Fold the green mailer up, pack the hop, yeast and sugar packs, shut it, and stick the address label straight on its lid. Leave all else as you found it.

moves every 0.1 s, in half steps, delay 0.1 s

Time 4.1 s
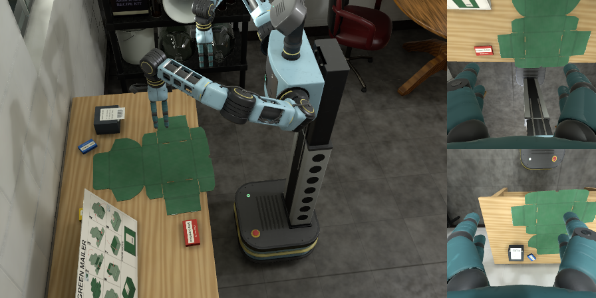C551 R481802623500600500513500401112t519434631i519566631m481566631r481434631e519751689 L445791531500600500487500599112t519566631i519434631m481434631r481566631e513750497

hold
hold
hold
hold
hold
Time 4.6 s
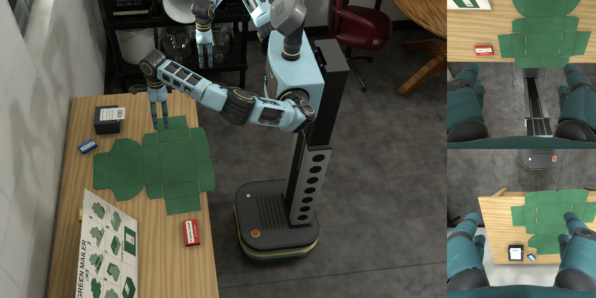C551 R481802623500600500513500401112t519434631i519566631m481566631r481434631e519751689 L445791530500600500487500599112t519566631i519434631m481434631r481566631e513750496

L502502502502498500500
L500510512510494500500
L495520530524486502500
L491530554544472499500e496522482
L486538580564456495500e496530474
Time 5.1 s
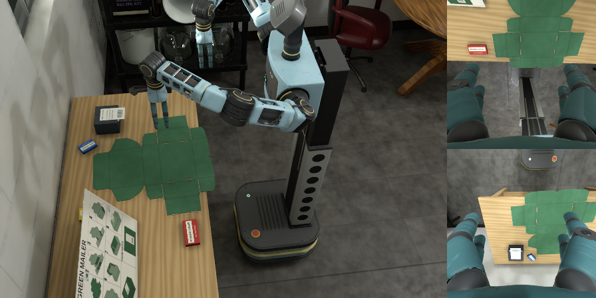C551 R481802623500600500513500401112t519434631i519566631m481566631r481434631e519751689 L444794535500599511481490598112t519566631i519434631m481434631r481566631e512752495

L482538604584436486500e493542468
L478528626601414470500e491556462
L473512639617392448500e491568458
L465492639628376418500e489580458
L452480621634366383500e493588460
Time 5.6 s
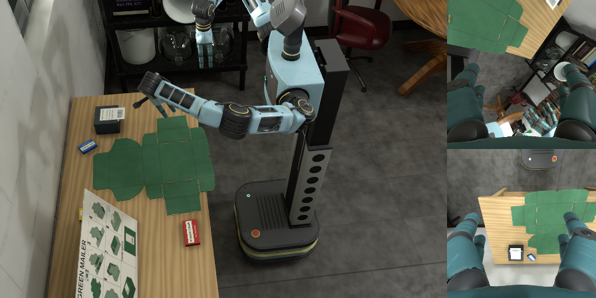C551 R481802623500600500513500401112t519434631i519566631m481566631r481434631e519751689 L440799561496571570426451546112t519566631i519434631m481434631r481566631e511762488

L438478589639364351500
L421492550641366321500
L408522506644372299500
L405566468646378283500
L415620434648382275500
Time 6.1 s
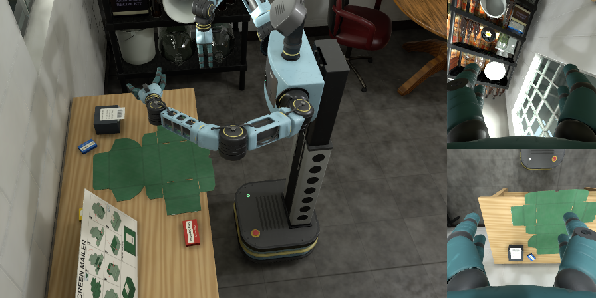C551 R481802623500600500513500401112t519434631i519566631m481566631r481434631e519751689 L423797573459511591434565462112t519566631i519434631m481434631r481566631e510780482

L436670407648384273500
L468712387644382277500e531596471
L508734368638378287500e541586467
L545734351626374302500e553574461
L579718336611370320500
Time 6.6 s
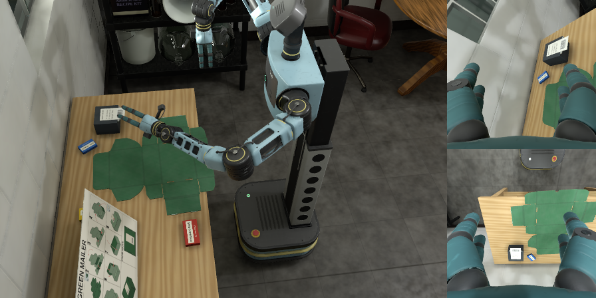C551 R481802623500600500513500401112t519434631i519566631m481566631r481434631e519751689 L415836550425537554565556552112t519566631i519434631m481434631r481566631e517798475

L603686330593374338500
L615646336573382361500
L613604356558398385500
L600570384542418411500e549508469
L578542417529440437500e538506477
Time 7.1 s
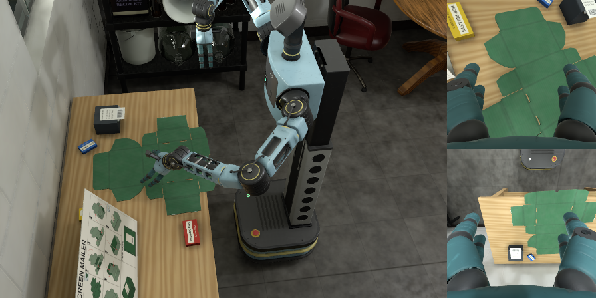C551 R481802622500600500513500401112t519434631i519566631m481566631r481434631e519751689 L435866518448579533512469594112t519566631i519434631m481434631r481566631e530804466

L551522449515464460500
L528508475508482480500
hold
L504500498
hold
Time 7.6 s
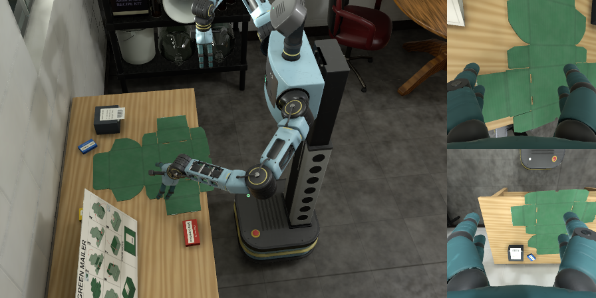C551 R481802623500600500513500401112t519434631i519566631m481566631r481434631e519751689 L441870511458585531491462592112t519566631i519434631m481434631r481566631e533804464

hold
hold
hold
hold
L504496502
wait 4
R502502496498498500500
R502506486492490498500
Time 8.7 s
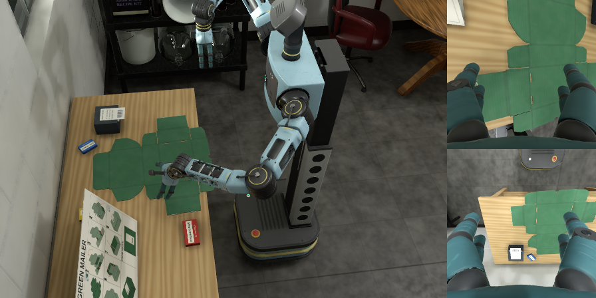C551 R481802622500600500513500401112t519434631i519566631m481566631r481434631e519751689 L441869511458585531491462592112t519566631i519434631m481434631r481566631e533804464

R501514466482480494500
R499524444470466491500
R496532418454454489500e468520491
R492536394440444491500e462526491
R488534374424438497500e456536489
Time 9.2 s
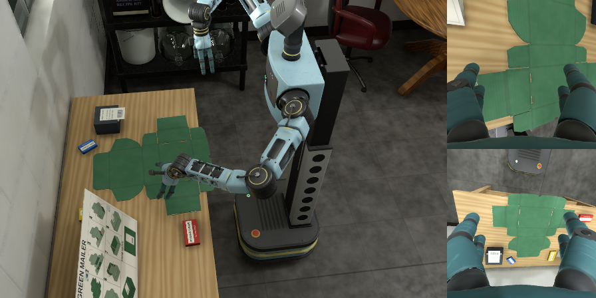C551 R480807610508597479536477409112t519434631i519566631m481566631r481434631e514754688 L441869511458585531491462592112t519566631i519434631m481434631r481566631e533804464

R479530362410438506500e452550489
R465524357400444518500e450562489
R445520359395456532500e450574491
R420520369395474548500e452584491
R394526392401496562500e458594493
